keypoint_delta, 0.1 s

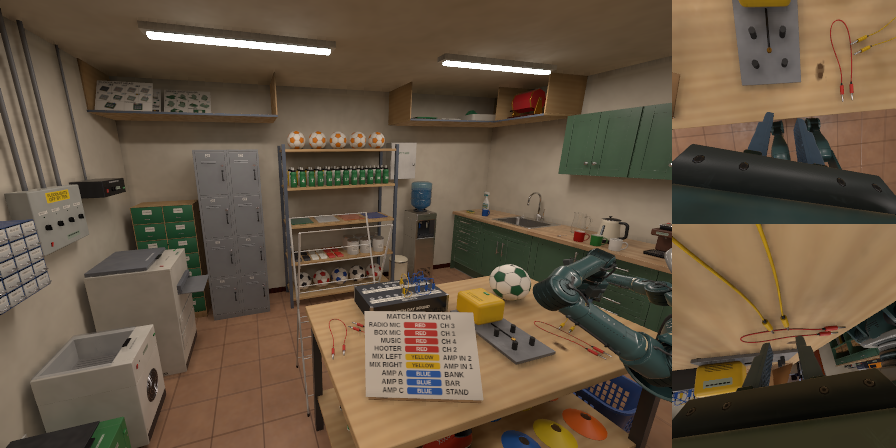R 1235 771 1288, -58 70 -41, 59 1 -81, 33. L 886 549 950, 1 96 29, 100 -1 0, 30. Base. Camera 862, 0 23 97, 100 1 0

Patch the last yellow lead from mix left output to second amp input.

R498503498 L500500500 B500500500
